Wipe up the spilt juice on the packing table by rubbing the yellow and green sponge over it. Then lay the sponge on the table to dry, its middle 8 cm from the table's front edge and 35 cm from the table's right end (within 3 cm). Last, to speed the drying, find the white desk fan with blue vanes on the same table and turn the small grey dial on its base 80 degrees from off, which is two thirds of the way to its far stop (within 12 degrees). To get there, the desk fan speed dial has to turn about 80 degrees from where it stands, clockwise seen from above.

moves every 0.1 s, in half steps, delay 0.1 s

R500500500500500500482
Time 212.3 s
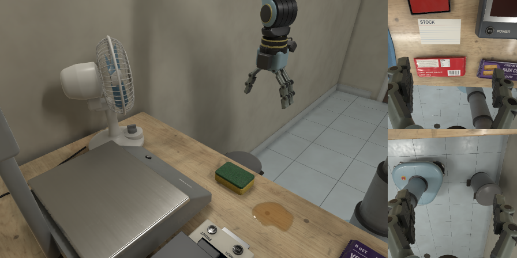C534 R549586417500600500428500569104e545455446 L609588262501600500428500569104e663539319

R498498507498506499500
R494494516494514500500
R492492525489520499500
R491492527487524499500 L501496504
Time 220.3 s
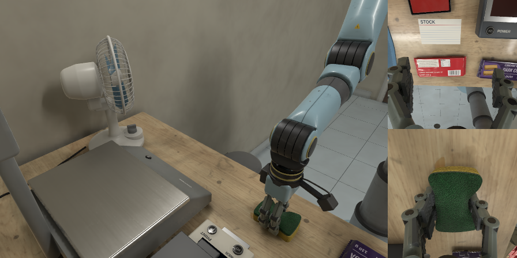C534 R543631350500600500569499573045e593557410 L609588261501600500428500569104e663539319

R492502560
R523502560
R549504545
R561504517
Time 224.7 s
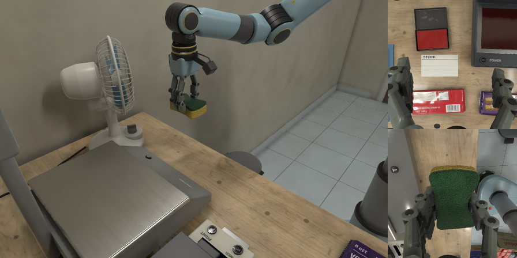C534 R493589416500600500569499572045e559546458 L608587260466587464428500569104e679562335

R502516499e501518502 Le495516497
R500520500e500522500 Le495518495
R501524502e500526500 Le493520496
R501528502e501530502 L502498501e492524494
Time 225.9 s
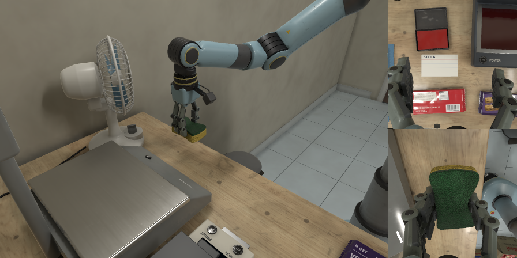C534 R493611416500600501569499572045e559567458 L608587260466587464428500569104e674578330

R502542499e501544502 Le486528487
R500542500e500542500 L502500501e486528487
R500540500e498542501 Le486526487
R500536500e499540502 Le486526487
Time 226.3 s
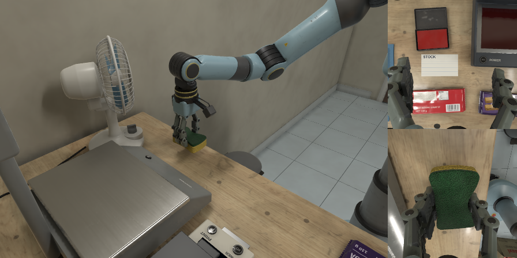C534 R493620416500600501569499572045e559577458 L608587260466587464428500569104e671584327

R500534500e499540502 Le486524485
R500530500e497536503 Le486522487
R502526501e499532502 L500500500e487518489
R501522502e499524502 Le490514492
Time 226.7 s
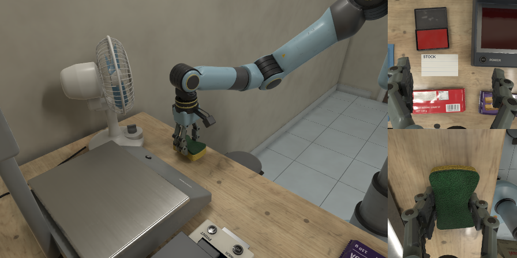C534 R493627416500600500569500572045e559584459 L608587260466587464428500569104e669589324

R501518502e500520500 Le492512494
R500514500e500514500
R502508499e500510500 L502502499
R502504499
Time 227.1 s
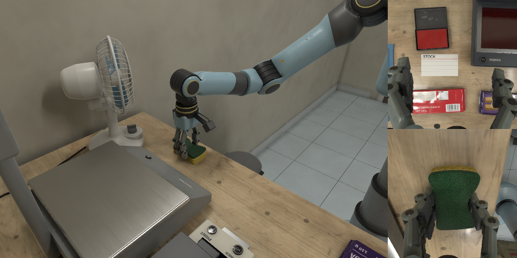C534 R493630416500600501569500572045e559588459 L608587260466587464428500569104e668591323

hold
hold
hold
R500504500500500500527
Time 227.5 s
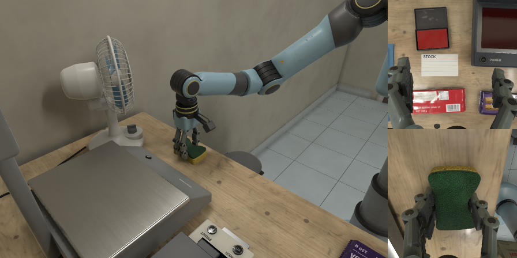C534 R493630416500600501569499572045e559588459 L608587260466587464428500569104e668591323

hold
hold
hold
hold
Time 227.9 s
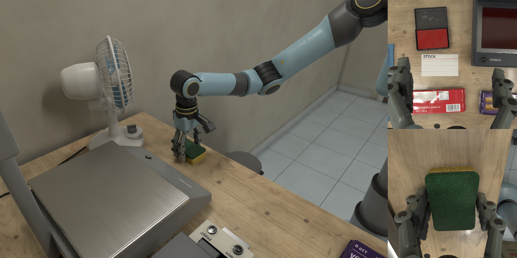C534 R493631416500600501569499572072e559588459 L608587260466587464428500569104e668591323

hold
R501486502
R501460502
R495438505499498502500
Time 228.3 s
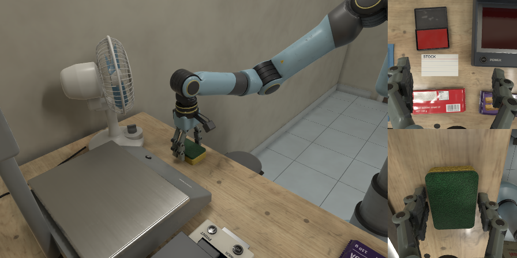C534 R493627416500600501569499572072e558587459 L608587260466587464428500569104e668591323

R485438512499492504500
R476452519498486509500
R476474519496480516500
R476488519496474522500
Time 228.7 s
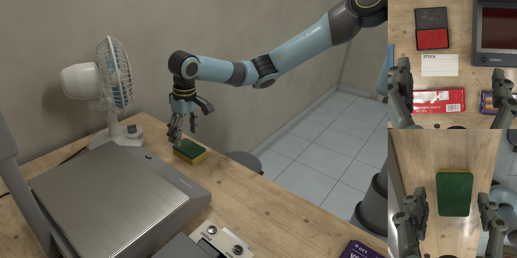C534 R489617419493600498562506578072e555583464 L608587260466587465428500569104e668591323

R473496522496470522500
R469498525496470522500
R466498526496472522500
R466496526494472522500
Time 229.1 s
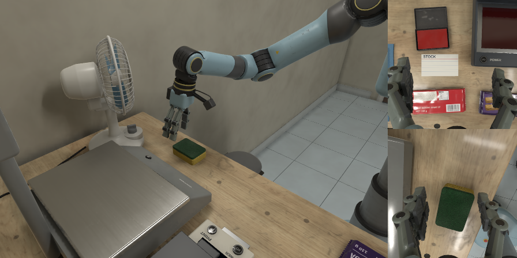C534 R482616424477597492542517589072e557580476 L608587260466587465428500569104e668591323

R468496525494470522500
R468496527494470524500
R468496527496470524500
R468496525496472522500
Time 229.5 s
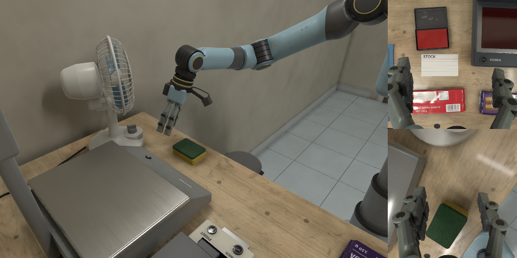C534 R475616430464592482517525595072e558574488 L608587260466587465428500569104e668591323

R466496526494472522500
R466496526494470522500
R468496525496470522500
R469496525496472524500
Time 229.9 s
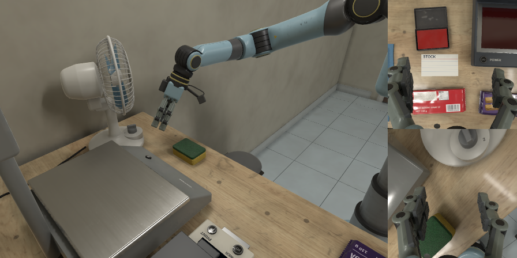C534 R468615435455584470492530595072e559566497 L608587260466587465428500569104e668591323

R469496525494472524500
R469496525494470522500
R468496525496470522500
R468494525496472522500
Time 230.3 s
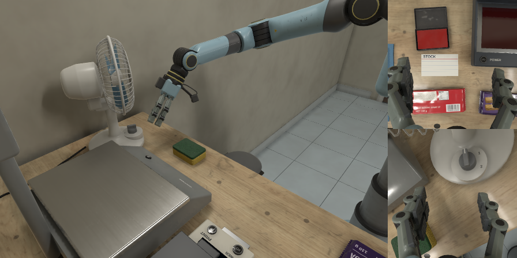C534 R461615440449574456467530590072e560561502 L608587260466587464428500569104e668591323

R468496527496472524500
R470496527496472524500
R471496524496474522500
R474496519497476519500
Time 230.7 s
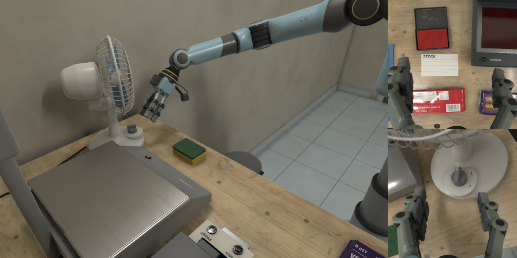C534 R454614446448564444445525580072e560563500 L608587260466587464428500569104e668591323

R479498516498480515500
R487498512499486511500
R493498506500494506500
hold
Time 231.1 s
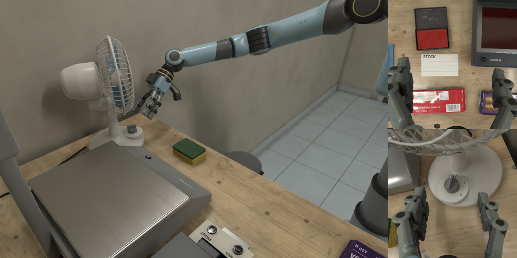C534 R451613449449559437435522573072e558566495 L608587260466587464428500569104e668591323

hold
R502500499
R496504495500500500480
R485512481
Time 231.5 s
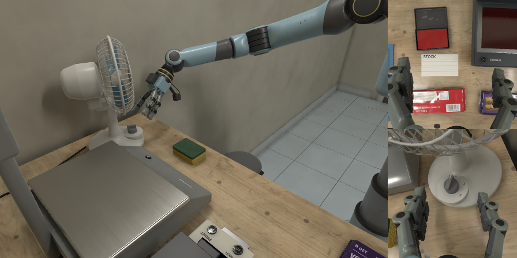C534 R451614448449559437435521573070e558566495 L608587260466587464428500569104e668591323

R475522468501500502500
R473526462
R477524467
R481518476
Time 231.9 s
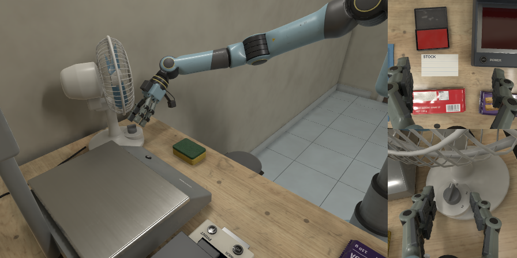C534 R445619441449559437435521573052e553571481 L608587260466587464428500569104e668591323

R487514483500500500500
hold
R499502498
hold
